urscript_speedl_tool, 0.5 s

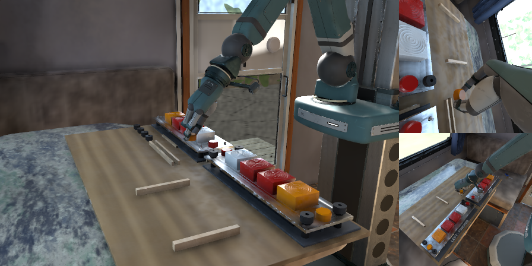R -20 268 851, -34 92 17, -48 -1 -88, 11, tips 15 28 124, 15 64 126, 7 45 65. Base. Camera 681, 0 30 95, 100 0 0

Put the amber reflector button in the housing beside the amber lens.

speedl(in_tool([-0.145, -0.171, 0.060, 0.16, 0.00, 0.39]), a=5)
rq_move(255)
set_thumb([0.000, 0.000, 0.000])
set_index([0.000, 0.000, 0.000])
set_middle([0.000, 0.000, 0.000])
set_base([0.000, 0.000, 0.000])
